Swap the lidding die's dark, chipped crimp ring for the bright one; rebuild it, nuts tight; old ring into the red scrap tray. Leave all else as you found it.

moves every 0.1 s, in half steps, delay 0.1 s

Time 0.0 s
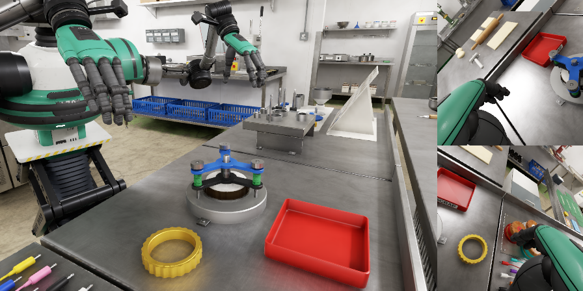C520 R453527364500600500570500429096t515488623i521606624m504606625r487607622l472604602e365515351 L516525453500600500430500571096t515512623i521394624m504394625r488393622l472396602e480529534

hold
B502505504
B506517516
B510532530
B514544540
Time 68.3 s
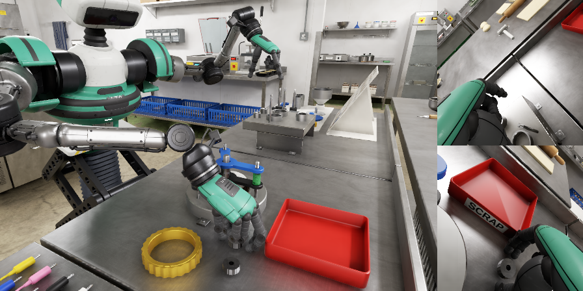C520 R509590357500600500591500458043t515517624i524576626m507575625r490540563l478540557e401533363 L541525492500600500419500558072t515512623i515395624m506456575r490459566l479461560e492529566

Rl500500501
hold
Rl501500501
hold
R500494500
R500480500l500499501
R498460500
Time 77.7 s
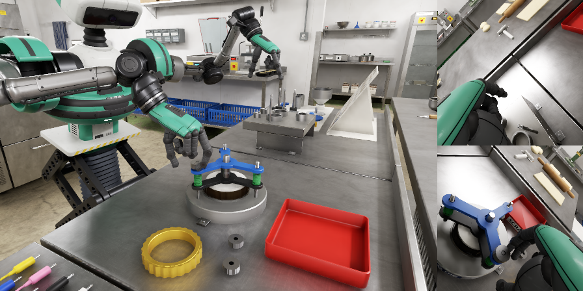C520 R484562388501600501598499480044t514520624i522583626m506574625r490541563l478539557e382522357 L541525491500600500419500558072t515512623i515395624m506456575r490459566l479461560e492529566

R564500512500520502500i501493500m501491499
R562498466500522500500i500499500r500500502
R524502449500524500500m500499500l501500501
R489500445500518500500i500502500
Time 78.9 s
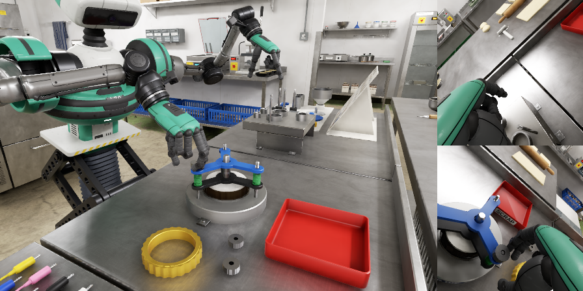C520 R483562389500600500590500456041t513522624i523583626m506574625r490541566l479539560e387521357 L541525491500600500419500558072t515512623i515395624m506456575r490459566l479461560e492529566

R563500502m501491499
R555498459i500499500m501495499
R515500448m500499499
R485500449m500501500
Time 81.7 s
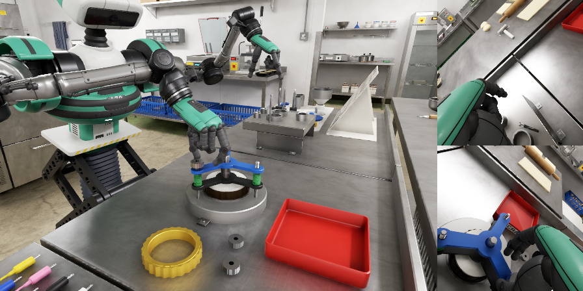C520 R494562393499600500590501457037t515521624i523572625m506573625r490541566l479539560e397521360 L541525493500600500419500558072t515512623i515395624m506456575r490459566l479461560e492529566

R477498445m500501500
R480500450t490503500
R489500463t485510500
Rt489515499
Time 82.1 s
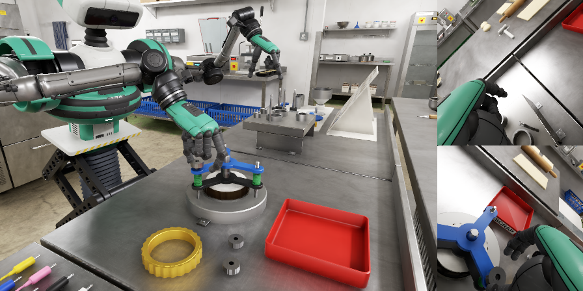C520 R491561383500600500590501457048t521510625i524573625m506573625r490541566l479539560e391522358 L541525493500600500419500558072t515512623i515395624m506456575r490459566l479461560e492529566

R502502498t497506499
Rt501500500
Rt503498500
hold
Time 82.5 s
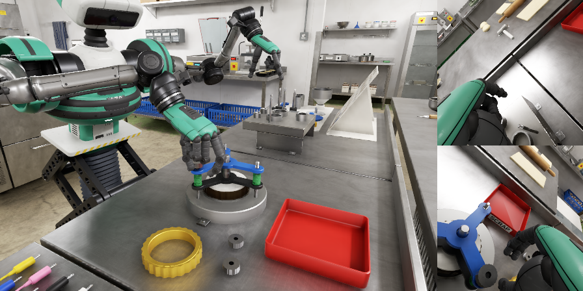C520 R491562381500600500590501457035t512523624i524573625m506573625r490541566l479539560e390522358 L541526492500600500419500558072t515512623i515395624m506456575r490459566l479461560e492529566

R498498500
Rt501499500
hold
hold
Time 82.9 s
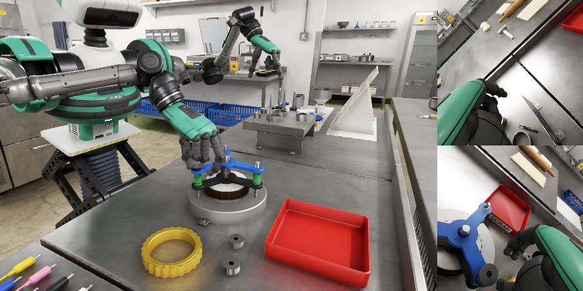C520 R491562381500600500590500457037t515521624i524573625m506573625r490541566l479539560e390522358 L541525492500600500419500558072t515512623i515395624m506456575r490459566l479461560e492529566

hold
hold
R500500500
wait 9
R459500513
R425500528
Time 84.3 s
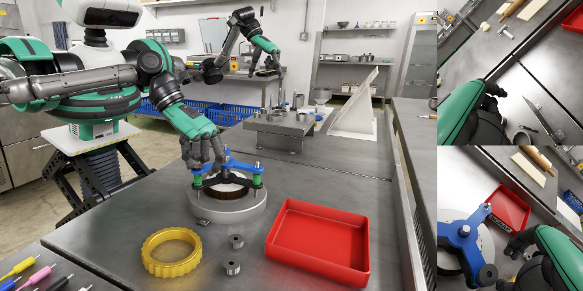C520 R491562381500600500590500457037t515521624i524573625m506573625r490541566l479539560e390522358 L541525492500600500419500558072t515512623i515395624m506456575r490459566l479461560e492529566

R449498545
R497498559
R527500571
R540500574
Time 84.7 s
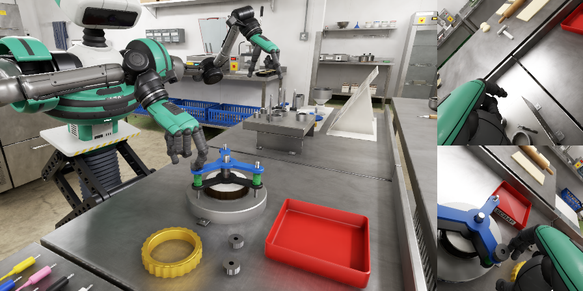C520 R483561389501600500589499455043t515520624i521584626m506574625r490541566l479539560e385522357 L541525491500600501419500558072t515512623i515395624m506456575r490459566l479461560e492529566

R555500533i501488499
R564498480i500497499m501491498
R536498449i501500500m500497500
R499502446i500502500m500499500
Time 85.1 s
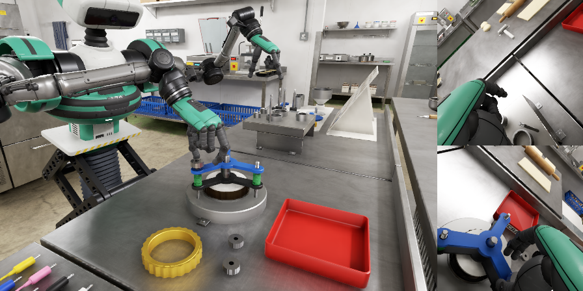C520 R494561392499600500590501457037t515520624i524572625m506573625r490541566l479539560e397522360 L541525493500600500419500558072t515512623i515395624m506456575r490459566l479461560e492529566

R479500446m500501500
R471500447t491503500m500501500
R445502467t490507500
R428502503t489513499
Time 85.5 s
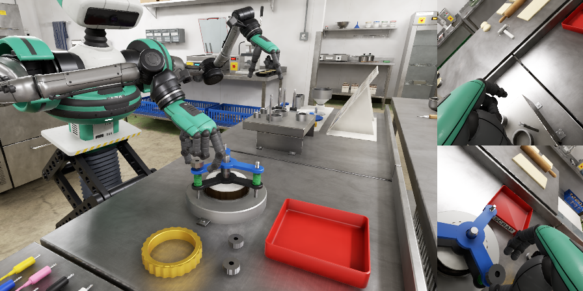C520 R490561383500600500590500456044t518514625i524573625m506573625r490541566l479539560e391522358 L541525493500600500419500558072t515512623i515395624m506456575r490459566l479461560e492529566

R455500540t497504499
R498498561t500501500e525492505
R527498571t502499500
R537500572i501491500
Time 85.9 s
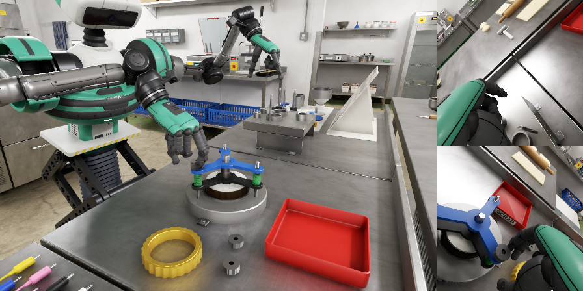C520 R483561389500600500589500455042t514522624i522584626m506574625r490541566l479539560e385522357 L541525491500600500419500558072t515512623i515395624m506456575r490459566l479461560e492529566

R554502531t501499500i501488499m501494499
R566498477i501497500m501490498
R538498451m500497499
R499500448i500502500m500500501
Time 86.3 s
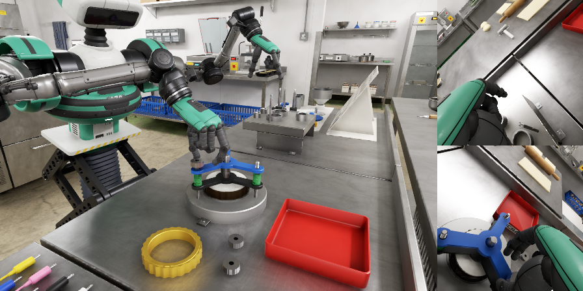C520 R495561392499600500590501457036t515521624i524572625m506572625r490541566l479539560e397521360 L541525493500600500419500558072t515512623i515395624m506456575r490459566l479461560e492529566

R479500448m500501500
R469500446t491502500m500501500
R443500467t489506500
R426502501t488513499
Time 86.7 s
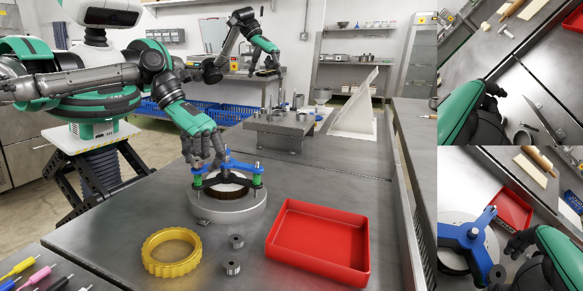C520 R489561383500600500590500456044t519514625i524573625m506573625r490541566l479539560e391522358 L541525493500600500419500558072t515512623i515395624m506456575r490459566l479461560e492529566

R455502540t497505499
R500498561t499501500
R527498571t502499500
R539500572i501491500
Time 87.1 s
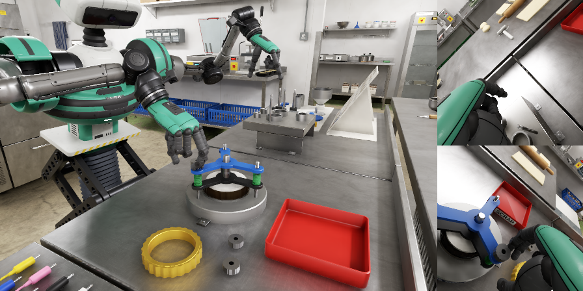C520 R483561389500600500589500455042t514522624i522584626m506574625r490541566l479539560e385522357 L541525491500600500419500558072t515512623i515395624m506456575r490459566l479461560e492529566

R554500531t501499500i501488499
R564498478i500496500m501490499
R536498451i501500500m500497500
R499500448i500502500m500499500
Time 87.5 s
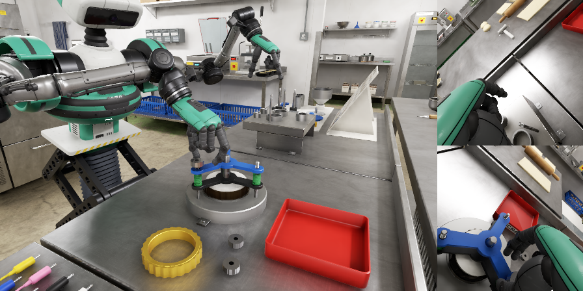C520 R494561392499600500590501457036t515521624i524571625m506572625r490541566l479539560e397522360 L541525493500600500419500558072t515512623i515395624m506456575r490459566l479461560e492529566

R479500448m500501500
R471500445t491502500
R445500467t490507500
R428502503t490512499
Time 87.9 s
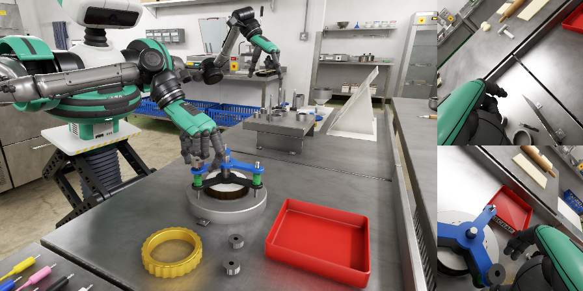C520 R489561383500600500590500456043t517515625i524573625m506573625r490541566l479539560e391522358 L541525493500600500419500558072t515512623i515395624m506456575r490459566l479461560e492529566

R455502542t498504499
R498498563t500501500
R527498571t502499500e556492511
R537502570i501490500
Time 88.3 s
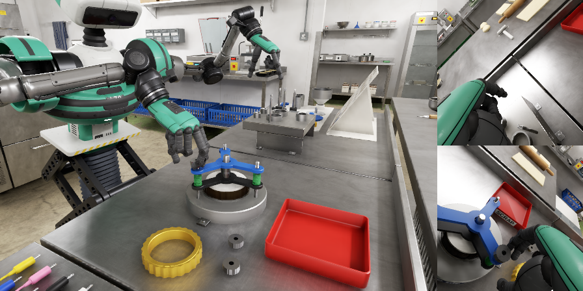C520 R483561389501600500590499456043t514522624i523584626m506575626r490541566l479539560e385522357 L541525491500600500419500558072t515512623i515395624m506456575r490459566l479461560e492529566

R552502526502504502500i500489500
R564500468500514500500i500498500m500492499
R535498443500520500500m500498500
R495500446500524500500
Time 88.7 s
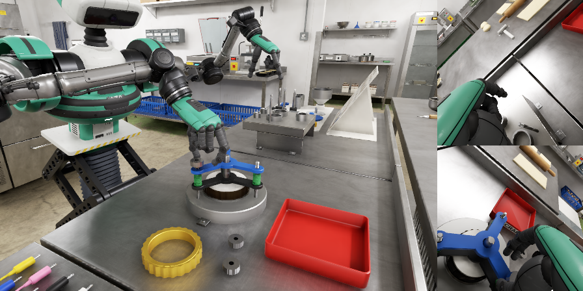C520 R494561391500600500587500451036t515521624i524572625m506572625r490541566l479539560e398521360 L541525492500600500419500558072t515512623i515395624m506456575r490459566l479461560e492529566

R471500449500524500500t499500500i500501500m500501500
R463500450498524500500t492503500
R467502476498526500500t489510499
R480502515500524500500t494512499
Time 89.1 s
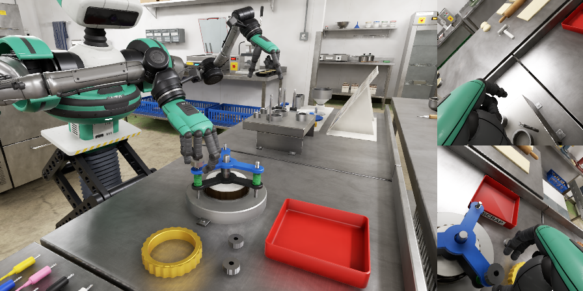C520 R489561382500600500577500436042t515516625i524573625m506573625r490541566l479539560e394521359 L541525492500600500419500558072t515512623i515395624m506456575r490459566l479461560e492529566

R495498539500522500500t500503500
R507494539500522500500t502499500
R507496523498514500500
hold
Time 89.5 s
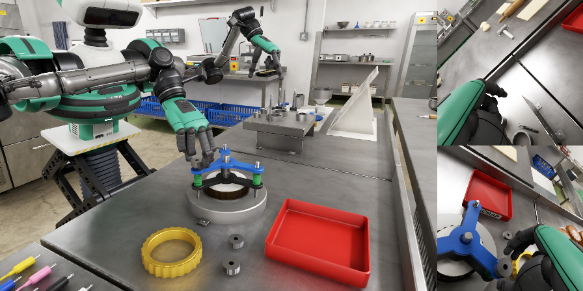C520 R488561389500600501565500424037t514521624i524573625m506573625r490541566l479539560e398521361 L541525492500600500419500558072t515512623i515395624m506456575r490459566l479461560e492529566

hold
hold
hold
hold
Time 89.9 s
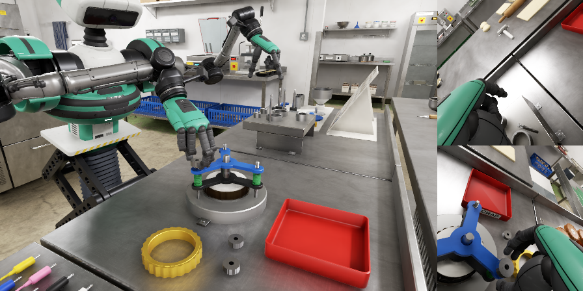C520 R488561389500600500565500424037t514521624i524573625m506573625r490541566l479539560e399520361 L541525492500600500419500558072t515512623i515395624m506456575r490459566l479461560e492529566

R500500500
hold
hold
R500500500
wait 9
Ri500499500m500499500
R500502500t501505500i500495500m500495500
hold
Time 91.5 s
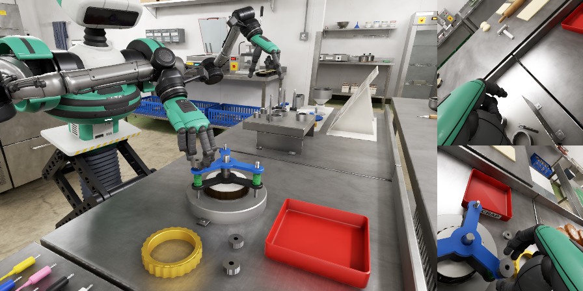C520 R488561389500600500565500424037t514521624i524573625m506573625r490541566l479539560e400520361 L541525492500600500419500558072t515512623i515395624m506456575r490459566l479461560e492529566

Ri500495500m500495500
Rt500504500i500495500m500495500
Ri500495500m500495500
Rt500504500i500495500m500495500
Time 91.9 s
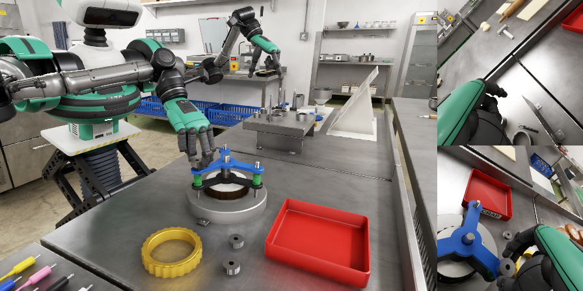C520 R488561389500600500565500424026t515525624i524566625m506567625r490541566l479539560e400521361 L541525492500600500419500558072t515512623i515395624m506456575r490459566l479461560e492529566

Rt500504499i500498499m500498499
R498500500502498500500t501512497i499495498m500495498r500500497l500500498
R498500500502486500500t502520494i498491497m499492496
R500500500500472500500t502521493i498490497m499491496r500500497l501500497
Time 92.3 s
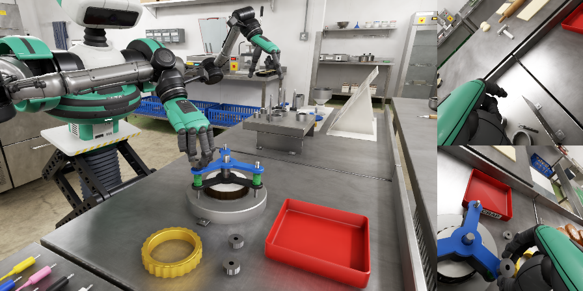C520 R488561389500600500566500424023t515527624i524565625m506565625r490541566l479539559e399521361 L541525492500600500419500558072t515512623i515395624m506456575r490459566l479461560e492529566

R500500500500464500500t502521494i498489497m499490496r500500497
R500498500500462500500r500500497l501500497
R500498498500462500500i499488497r500500497
R500498498500462498500r500500497l500500498
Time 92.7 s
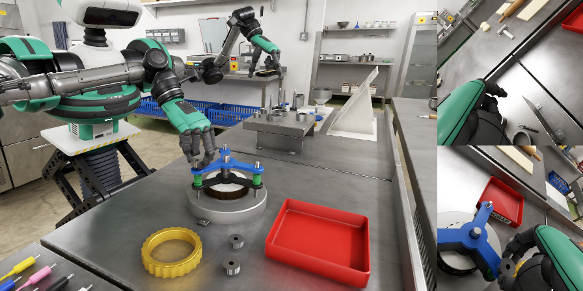C520 R488561389500600501581501442021t515528624i523565625m505564625r490541562l479539556e394521359 L541525492500600500419500558072t515512623i515395624m506456575r490459566l479461560e492529566

R500496500500462498500l500500498
R500494500500462500500r500501497l500500498
R500494500500462500500
R500494500502462498500l500501498
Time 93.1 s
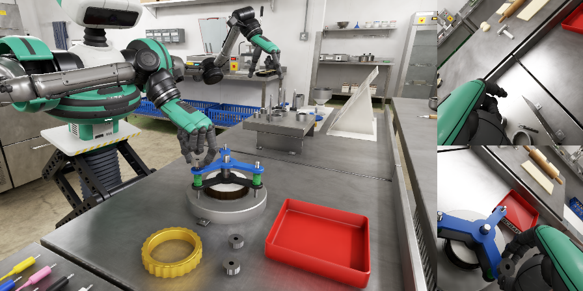C520 R488561389499600500594501467021t515528624i525564626m505563625r490541559l479539553e389522358 L541525492500600500419500558072t515512623i515395624m506456575r490459566l479461560e492529566

R500492500502462500500r499501498
R500492498500466500500
R500494500500478500500
Rr500501499l500501500
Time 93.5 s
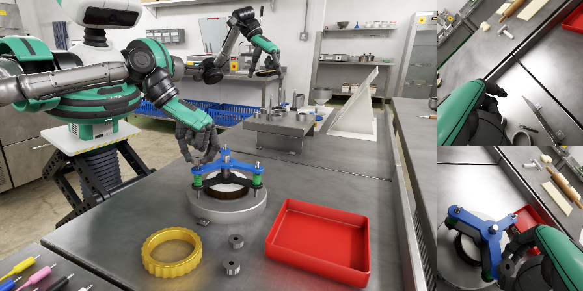C520 R488560389500600500600500494021t515528624i525564626m505563625r490542556l479540551e386522357 L541525492500600500419500558072t515512623i515395624m506456575r490459566l479461559e492529566

hold
hold
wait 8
Ri497488496m501492497
hold
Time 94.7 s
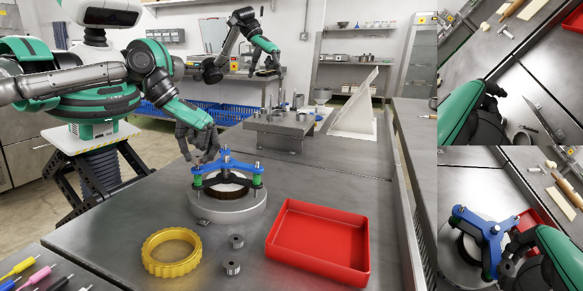C520 R488559389500600501600500497021t515528624i525564626m505563625r490543556l478541551e386522357 L541525492500600500419500558072t515512623i515395624m506456575r490459566l479461560e492529566

hold
hold
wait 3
R498498500 L498500498i500502501
R498490500t501516495i499491497m500494498 L494504485t500494502i500512502
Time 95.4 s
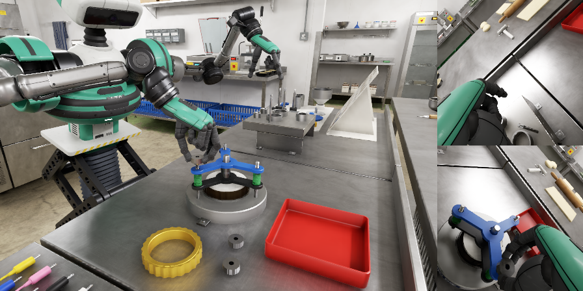C520 R488559389500600501600500497021t515528624i523564626m507563625r490543556l478541551e386522357 L541525492500600500419500558072t515512623i515395624m506456575r490459566l479461560e492529566

R496480499t501513497i499492498m500496499 L488508467t500489502i500517502
R485474492500508500500t501510497i499493498m500497499 L478514442t500489501
R468476484500518500500t501508498i499494498 L470522421498500498500t500489500i500510500
R455484476500528500500t501507498i499495498m500497499 L464526408t500491499i500510499
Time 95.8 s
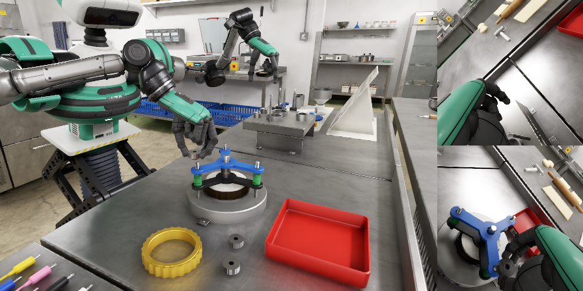C520 R486555388500600501600500493022t515527624i524564626m507564626r490543556l478541551e385521357 L538528483500600500419500558052t515501625i515411626m506456575r490459566l479461559e495531562

R444494473500534500500t501507499m500498500r500500501 L462526406498502498500t500490500i500510500
R444506473500536500500t501506499i499496499 L464526406498502498500t500489500i500511500
R450516474500536500500r500500502l501500501 L464528406t500489500i500505500
R459532479500530502500t501506499 L464528406498500498500t500490500i500506500
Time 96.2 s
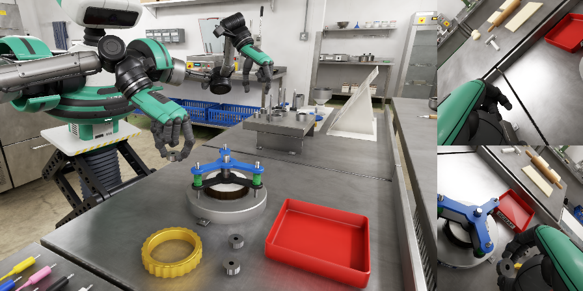C520 R475555382501600501595500469023t515527624i524565625m507564626r490543557l478541551e374520356 L530534463502600499419502559033t515488625i515424626m506456575r490459566l479461559e502537547

R465548482500520502500i499496499r500499502l501499502 L464526406t500491500
R478572489500510502500t501505499m500499499e476514501 L464526406498502498500t500499499i500506499m500500499r500500499l500500499
R487588494 L464526406498502498500t500501500i500502500l500500501
R496596499r500500501l500500501 L466528408t500501500i500501500l500500501
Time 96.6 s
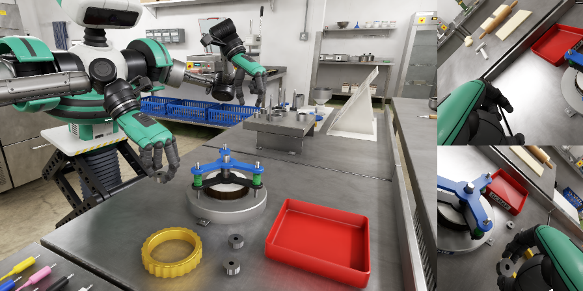C520 R469567379500600501590501457023t515526624i524565625m507564626r490542559l479540553e367522356 L523540443503600498420503559022t515480624i515430625m506456574r490460566l479461559e506542530

R498592500 L466528408498500498500t500495500i500504500m500500499r500500499l500500499
R500574500i499497499 L464528406498502498500t500498500i500499500m500500501r501500500l501500500
R500552500 L464526406t500497500i500501500m500500501
R500534500 L462526410498500498500t500499500i500498500r500500501
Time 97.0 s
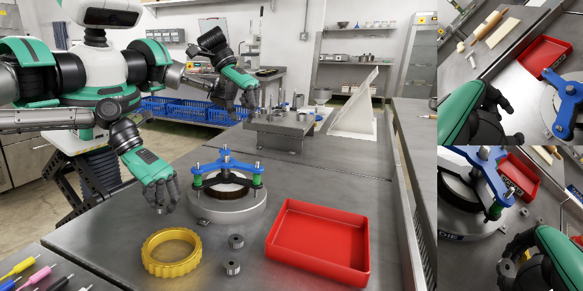C520 R468585379499600501590501457023t515527624i523565625m507565626r490542560l478541554e367528357 L515546423504600498420504560020t515478624i515430625m506457574r490460565l479461559e506544512

R498524502 L463526414
L466524426498500498500
R500502500 L472520437
L478516452
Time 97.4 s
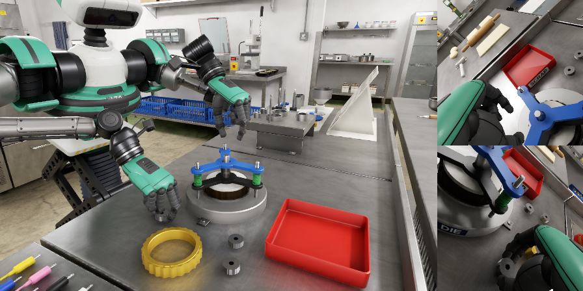C520 R468589379500600501590501457023t515527624i523565625m507564625r490542560l478541554e367530357 L508551405505600497420505560020t515477624i515429625m506456574r490460566l479461560e502545497

L481512464
L490506481
hold
hold
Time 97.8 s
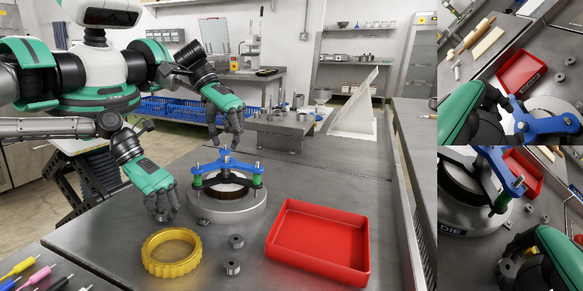C520 R468589379500600501590501457023t515527624i523565625m507564625r490542560l478541554e367530357 L505554399505600497420506560020t515477624i515429625m506456574r490460566l479461560e499545490

hold
L500500500
Rt500502500i500498500m500499500 L500504500t500495500i500505500
Rt499500500i500499500m500499500 L502512500498502500500
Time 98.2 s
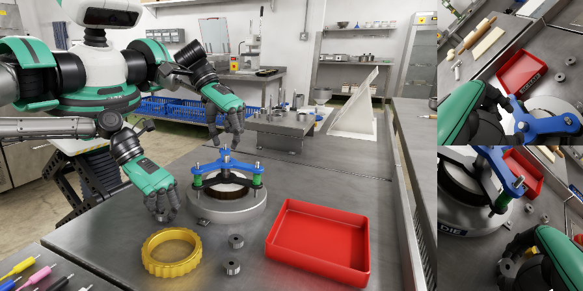C520 R468589379500600501590501457023t515527624i523565625m507564625r490542560l478541554e367530357 L505554399505600497420506560019t515477624i515430625m506456574r490460566l479461560e499545490

Rt500499500i500501500m500501500 L504522501t500495500i500505500e504506514
Rt500499500i500502500m500502500 L504530501500502500500t500496500i500505500
Rt501498500i500503500m500503500 L502530502t500496500i500505500
R500498500t500497500i500503500m500504500 L500526502t500496500i500505500
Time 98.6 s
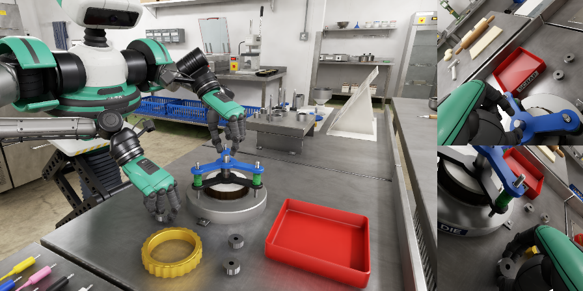C520 R468589379499600501590501457026t515525625i523566625m507566625r490542560l478541554e367530357 L506559399505600496421506561010t515471624i516436626m506456574r490460566l479461560e500547492

R500490500t500492500i500508500m500510500r500500502l500500502 L498516500t499496500i500505500
R500478502t500492500i500509500m500510500 Lt499496500i500505500
R500460498l500500503 Lt500496500i500501500
R497442494i500504500r500500502 Lt501496499i501506498r500500499l500500499
